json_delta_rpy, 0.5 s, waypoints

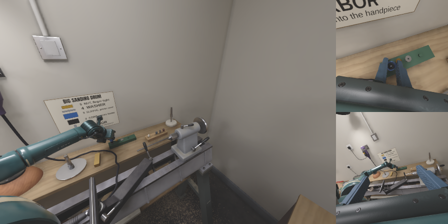R 313 -166 543, 38 90 -20, 89 -41 -18, 110. L 536 539 66, 60 22 -77, 32 -95 -1, 19. Base. Head 18 26. Camera 117 29 512, 86 28 -43, 31 -95 0

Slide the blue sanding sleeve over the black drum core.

{"right": {"position": {"x": 0.0, "y": 0.0, "z": -0.2}}, "left": {"position": {"x": -0.2, "y": 1.2, "z": -6.1}, "grip": 0.00}, "base": {"forward": -0.2, "left": 0.1, "turn_left": 0.0}}
